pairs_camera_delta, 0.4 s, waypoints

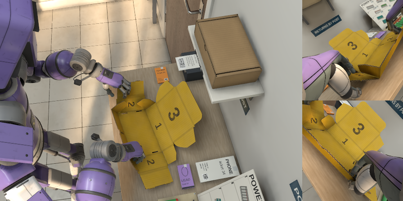R -78 224 1173, -4 58 81, 86 -40 32, 2, tips 16 40 120, 21 56 123, 4 57 123, -12 60 121. L -139 -25 1282, 18 57 80, -96 -6 27, 42, tips 16 -18 124, 21 -74 125, 4 -76 125, -13 -80 122. Base. Camera 1214, -2 -48 -88

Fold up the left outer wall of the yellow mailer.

R: position x=+53 y=+43 z=-15 rotation rx=+4.6 ry=-1.9 rz=-16.3 grip=-2 thumb thumb_x=+3 thumb_y=+25 thumb_z=-12 index index_x=-1 index_y=-15 index_z=-6 middle middle_x=+0 middle_y=-8 middle_z=-3 ring ring_x=+0 ring_y=+0 ring_z=+0 | L: position x=-16 y=+62 z=-20 rotation rx=+4.1 ry=-17.1 rz=-5.5 grip=+8 thumb thumb_x=-1 thumb_y=+4 thumb_z=+0 index index_x=+0 index_y=-5 index_z=+0 middle middle_x=+0 middle_y=-3 middle_z=+1 ring ring_x=+0 ring_y=+0 ring_z=+0 | base forward=+0 left=+0 turn_left=+0.0
